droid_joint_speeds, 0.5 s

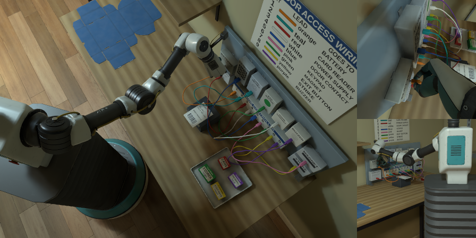R joints 54 30 48 -10 -90 125, 562 -614 163, 55 -13 -82, -66 -67 -34, 0, tips 9 41 122, 15 61 127, 6 45 63, -10 43 56, -22 42 51. Torso joints 387. Base. Camera -108 -664 1216, 33 15 -93, 29 -95 -5

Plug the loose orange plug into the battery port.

[-0.10, 0.04, 0.18, 0.08, -0.07, -0.04, 1.00, -0.001, -0.008, 0.006, -0.003, 0.010, 0.008, 0.000, 0.000, 0.000, 0.000, 0.000, 0.000, 0.000, 0.000, 0.000, 0.000, 0.001, 0.000, 0.002]
